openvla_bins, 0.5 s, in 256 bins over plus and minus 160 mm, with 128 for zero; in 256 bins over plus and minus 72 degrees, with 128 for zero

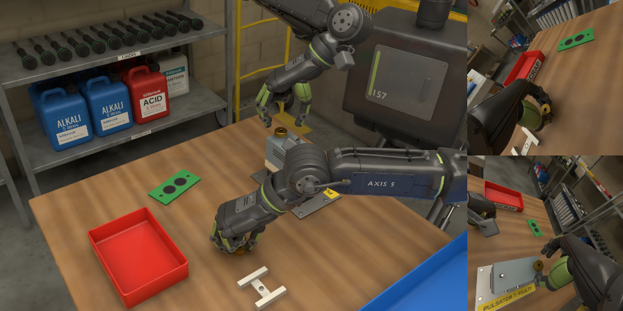R 101 -72 864, 0 81 59, -100 -5 7, 46, tips 15 16 124, 24 78 125, 6 77 125, -10 40 66, -21 39 59. L 10 165 785, 1 80 60, 100 4 -7, 16, tips 15 -30 124, 24 -59 125, 6 -63 125, -10 -43 56, -22 -42 51. Base. Camera 1416, 0 -80 -60

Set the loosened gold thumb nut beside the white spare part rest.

127 141 138 127 129 127 90 128 133 128 128 122 129 128 122 128 128 128 128 128 128 128 128 127 128 128 128 128 55 127 143 132 129 121 130 128 119 131 128 128 128 128 128 128 128 128 128
